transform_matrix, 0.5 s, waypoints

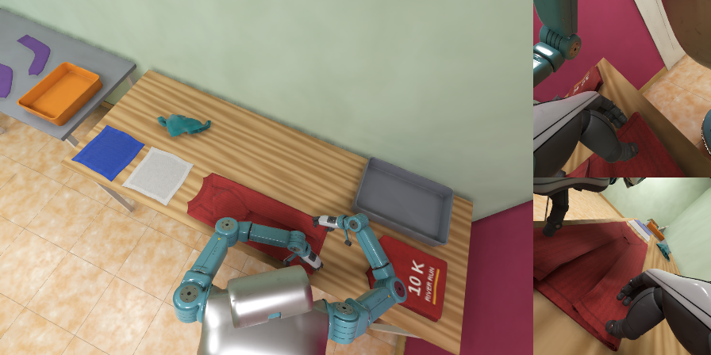R 478 -251 42, 0 1 -100, 31 95 1, 40, tips 15 19 124, 21 74 125, 4 74 126. L 297 -195 42, 0 0 -100, 31 95 0, 40, tips 15 -20 124, 21 -75 125, 4 -75 125. Base. Camera 84 74 1296, 44 -2 -90, 12 -99 8
right matrix: -0.951 0.310 0.001 0.478 0.310 0.951 0.005 -0.251 0.001 0.005 -1.000 0.042; gripper: 0.040; thumb: 0.015 0.019 0.124; index: 0.021 0.074 0.125; middle: 0.004 0.074 0.126
left matrix: -0.952 0.306 -0.005 0.297 0.306 0.952 0.002 -0.195 0.005 0.001 -1.000 0.042; gripper: 0.040; thumb: 0.015 -0.020 0.124; index: 0.021 -0.075 0.125; middle: 0.004 -0.075 0.125
base: 0.000 0.000 0.000

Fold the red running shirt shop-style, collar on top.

right matrix: -0.951 0.310 0.001 0.475 0.310 0.951 0.005 -0.253 0.000 0.005 -1.000 0.020
left matrix: -0.952 0.306 -0.004 0.304 0.306 0.952 0.003 -0.199 0.005 0.001 -1.000 0.020; thumb: 0.015 -0.019 0.124; middle: 0.004 -0.074 0.125
